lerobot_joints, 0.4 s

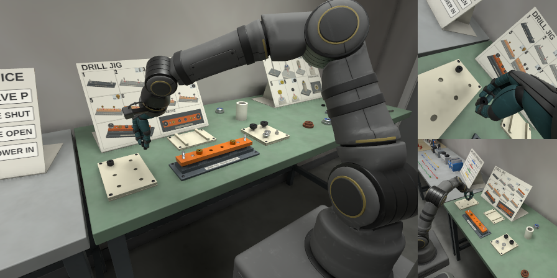R joints 15 26 60 98 -59 47 63, 503 243 93, 0 1 -100, 99 11 0, 13, tips 13 27 105, 20 52 105, 5 52 105. Torso joints 431. Base. Camera -49 383 369, 76 -48 -44, -53 -85 0
{"j1.pos": 15.5, "j2.pos": 26.3, "j3.pos": 59.6, "j4.pos": 97.8, "j5.pos": -58.6, "j6.pos": 46.6, "j7.pos": 62.8, "grip.pos": 16, "thumb_x.pos": 12.6, "thumb_y.pos": 26.9, "thumb_z.pos": 104.5, "index_x.pos": 19.6, "index_y.pos": 52.0, "index_z.pos": 105.4, "middle_x.pos": 5.1, "middle_y.pos": 52.3, "middle_z.pos": 104.8, "t1.pos": 431.0, "forward.pos": 0.0, "left.pos": 0.0, "turn_left.pos": 0.0}

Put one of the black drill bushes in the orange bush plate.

{"j1.pos": 51.6, "j2.pos": 5.4, "j3.pos": 76.6, "j4.pos": 114.9, "j5.pos": -34.0, "j6.pos": 32.9, "j7.pos": 45.0, "grip.pos": 0, "thumb_x.pos": 13.1, "thumb_y.pos": 33.5, "thumb_z.pos": 102.9, "index_x.pos": 18.9, "index_y.pos": 47.7, "index_z.pos": 104.2, "middle_x.pos": 5.0, "middle_y.pos": 50.3, "middle_z.pos": 104.1, "t1.pos": 431.4, "forward.pos": 0.0, "left.pos": 0.0, "turn_left.pos": 0.0}
